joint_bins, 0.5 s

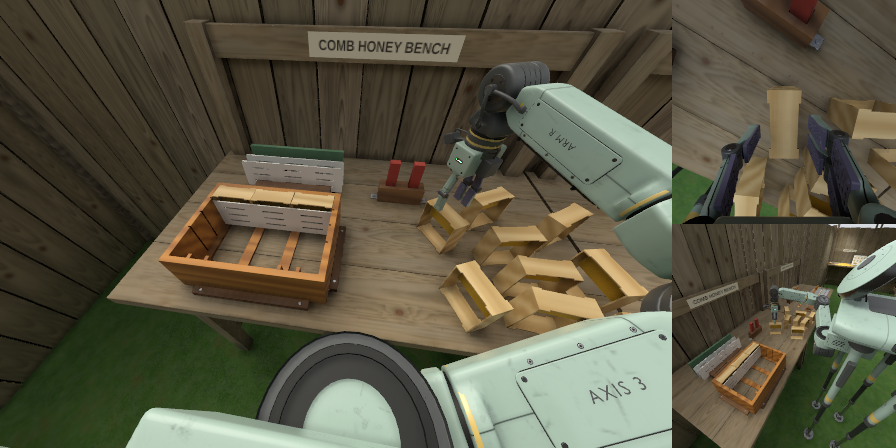R joints 77 108 -79 97 -70 98 -7, 675 -212 145, 0 0 -100, 51 -86 0, 60. Torso joints 611. Base. Head 8 49. Camera 233 11 518, 65 9 -75, 14 -99 0

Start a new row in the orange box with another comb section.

130 119 118 137 118 118 131 127 128 128 128 128 128 128
